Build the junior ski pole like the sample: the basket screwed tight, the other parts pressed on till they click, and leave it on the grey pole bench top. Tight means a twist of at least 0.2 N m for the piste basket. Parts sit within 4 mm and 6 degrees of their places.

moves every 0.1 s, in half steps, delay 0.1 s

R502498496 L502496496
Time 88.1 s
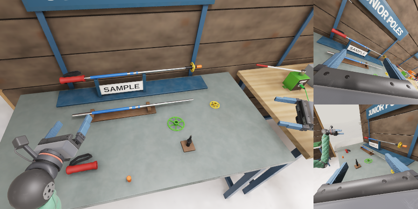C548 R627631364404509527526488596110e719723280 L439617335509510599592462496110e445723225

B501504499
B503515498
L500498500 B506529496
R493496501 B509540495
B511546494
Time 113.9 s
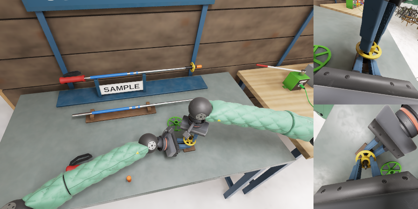C548 R547680358500600499411500545025e671639338 L549691358591535521522500403017e398667272

R501498498502620501500
R501498498503620499500 L504498497502500501500
R501498498500620500500
R501496498500620500500
R501496498500618500500
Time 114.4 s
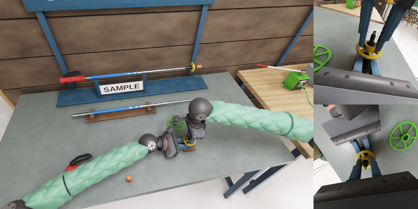C548 R547681358500600499496501600025e671641338 L549691358592534521522500403017e398667272

R501496498500616500500
R501498498500620500500e494524499
R501498498500620500500
R501498498500620500500
R501496498500618500500
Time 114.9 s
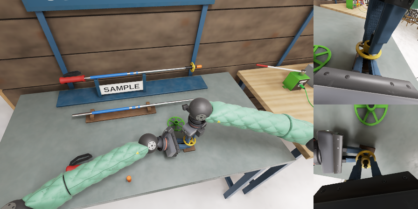C548 R547681358499600500584501554025e670645337 L549691358592534521522500403017e398667272

R501496498500618500500
R501496498500618500500
R503498499498620499500
R503498499498618499500
R502496501500618500500
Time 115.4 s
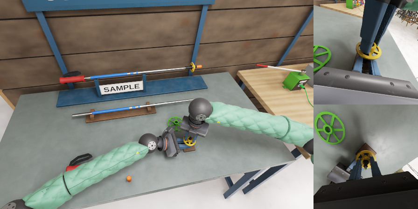C548 R547681358499600500589500454025e670648337 L549691358591535521522500403017e398667272

R501496498500594500500 L501496498
R501496498500548500500
hold
hold
R501496498500500500511
hold
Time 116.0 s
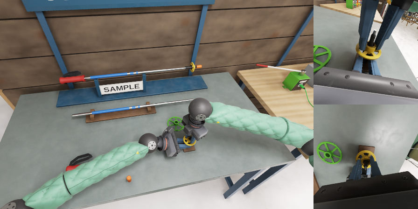C548 R547681358500600500554500416025e669651337 L549691358591535521522500403017e398667272

hold
hold
R502498496500492500500
R504498497500452500500
R503496499500410500500
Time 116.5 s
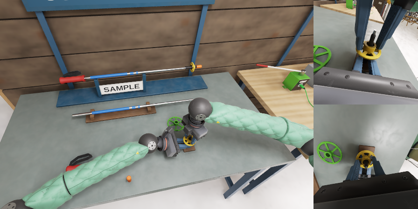C548 R547681358500600500555500416036e669650337 L549691358591534521522500403017e398667272

R501496498500386500500
R501498498500384500500
R501498498502384501500
R503496499501384503500
R504496497499382502500
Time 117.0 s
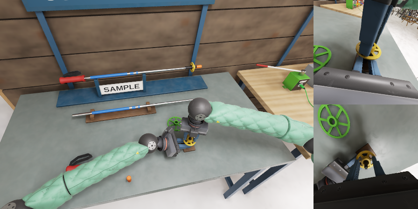C548 R547681358500600500599500483036e670646337 L549691358591534521522500403017e398667272

R502496496500384500500
R501498498502380501500
R501498498502380501500
R503496499500384500500
R502496496500384500500
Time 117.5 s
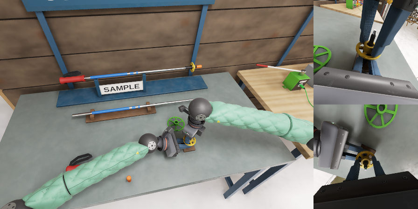C548 R547681358500600500555500583036e670643337 L549691358591534521522500403017e398667272

R502498496500380500500
R501498498502380501500
R503496499499382502500
R503496499500382500500
R503496499500380500500
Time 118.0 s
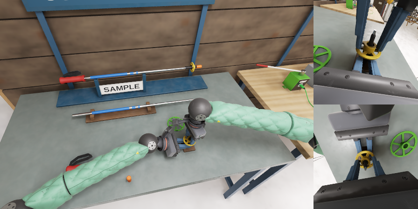C548 R547681358500600500457500590036e671640338 L549691358591534521522500403017e398667272

R501496498502382501500
R502498496500380500500
R502498496500384500500
R501498498500382500500
R501496498500382500500
